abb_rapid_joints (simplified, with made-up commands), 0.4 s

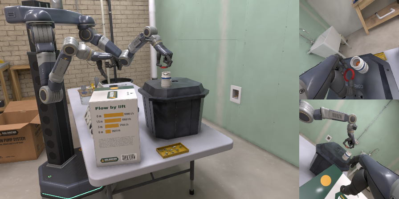R joints 44 13 -26 128 55 -91 -32, 420 -143 935, 30 30 -91, 66 62 42, 67, tips 15 6 125, 24 88 125, 7 87 125, -10 40 66, -21 39 59. L joints 15 59 -36 73 36 -84 0, 634 102 920, 0 0 -100, -90 44 0, 22, tips 17 -22 107, 17 -72 107, 6 -45 63, -10 -43 56, -22 -42 51. Torso joints 511. Base. Camera 936 -1160 1107, -29 92 -28, 96 29 -4
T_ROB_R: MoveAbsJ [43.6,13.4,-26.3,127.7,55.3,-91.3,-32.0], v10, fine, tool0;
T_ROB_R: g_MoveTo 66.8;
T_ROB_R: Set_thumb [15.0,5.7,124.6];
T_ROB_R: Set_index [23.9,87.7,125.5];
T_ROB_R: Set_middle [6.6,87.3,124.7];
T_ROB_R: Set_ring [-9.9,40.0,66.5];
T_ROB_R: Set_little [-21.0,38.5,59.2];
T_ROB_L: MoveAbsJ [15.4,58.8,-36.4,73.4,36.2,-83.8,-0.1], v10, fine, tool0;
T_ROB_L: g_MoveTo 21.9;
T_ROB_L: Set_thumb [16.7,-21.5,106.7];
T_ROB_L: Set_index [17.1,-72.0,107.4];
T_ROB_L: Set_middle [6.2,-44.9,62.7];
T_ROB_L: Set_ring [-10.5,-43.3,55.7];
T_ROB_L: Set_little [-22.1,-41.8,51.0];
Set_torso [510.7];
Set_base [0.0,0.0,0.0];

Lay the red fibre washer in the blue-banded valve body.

T_ROB_R: MoveAbsJ [43.3,13.5,-26.6,128.0,54.7,-91.2,-31.6], v150, fine, tool0;
T_ROB_R: g_MoveTo 67.0;
T_ROB_R: Set_thumb [15.9,4.9,123.8];
T_ROB_R: Set_index [23.9,87.4,126.0];
T_ROB_R: Set_middle [6.1,87.2,124.4];
T_ROB_R: Set_ring [-10.0,40.0,66.2];
T_ROB_R: Set_little [-20.7,38.6,59.2];
T_ROB_L: MoveAbsJ [15.7,58.6,-36.3,73.4,36.4,-83.6,-0.4], v150, fine, tool0;
T_ROB_L: g_MoveTo 6.5;
T_ROB_L: Set_thumb [17.4,-25.8,105.7];
T_ROB_L: Set_index [17.7,-67.4,106.1];
T_ROB_L: Set_ring [-10.7,-43.6,55.5];
T_ROB_L: Set_little [-21.5,-41.1,51.1];
Set_base [9.6,-25.0,-3.0];
